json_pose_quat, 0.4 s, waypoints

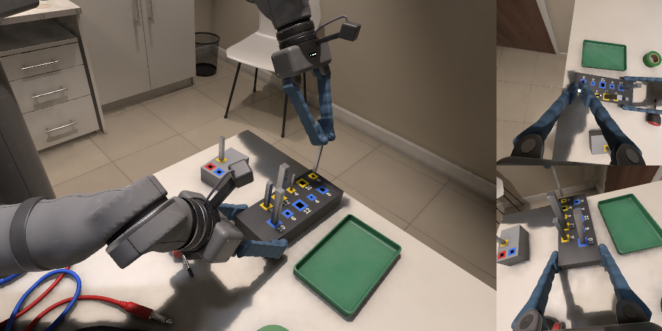R 669 -88 25, 39 66 -64, 86 -51 0, 80. L 734 74 128, 47 -27 -84, -50 -86 0, 4. Camera 735 -448 465, -19 75 -64, 95 30 7
{"right": {"position": [0.669, -0.088, 0.025], "rotation": [0.210, -0.788, -0.447, -0.366], "gripper": 0.080}, "left": {"position": [0.734, 0.074, 0.128], "rotation": [0.075, 0.926, -0.249, 0.272], "gripper": 0.004}}

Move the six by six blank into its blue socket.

{"right": {"position": [0.670, -0.088, 0.025], "rotation": [0.209, -0.789, -0.447, -0.366], "gripper": 0.070}, "left": {"position": [0.733, -0.012, 0.126], "rotation": [0.137, 0.951, -0.229, 0.158], "gripper": 0.000}}
